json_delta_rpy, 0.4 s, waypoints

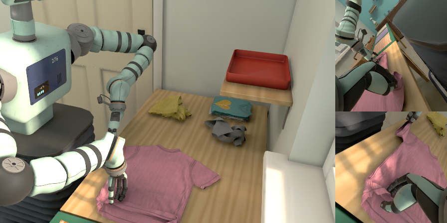R 394 -149 25, 2 -50 -86, 8 86 -50, 27, tips 13 20 104, 18 59 105, 3 59 105. L 275 90 57, 0 0 -100, -31 95 0, 0, tips 13 -38 102, 18 -45 104, 4 -45 104. Base. Camera 719 -689 723, -24 82 -52, 95 30 2

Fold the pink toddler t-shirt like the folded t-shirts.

{"right": {"position": {"x": -0.2, "y": 2.5, "z": -0.9}, "rotation": {"roll": -0.1, "pitch": 0.1, "yaw": 0.0}, "grip": 0.22, "thumb": {"thumb_x": 0.0, "thumb_y": 4.6, "thumb_z": -0.1}, "index": {"index_x": -0.1, "index_y": -4.5, "index_z": -0.1}, "middle": {"middle_x": 0.0, "middle_y": -5.8, "middle_z": 0.0}}, "left": {"position": {"x": 0.0, "y": 0.4, "z": 0.0}, "thumb": {"thumb_x": 1.1, "thumb_y": -7.0, "thumb_z": -3.0}, "index": {"index_x": -0.7, "index_y": 6.6, "index_z": -2.9}, "middle": {"middle_x": 0.1, "middle_y": 1.5, "middle_z": -0.8}}, "base": {"forward": 0.0, "left": -0.1, "turn_left": 0.0}}
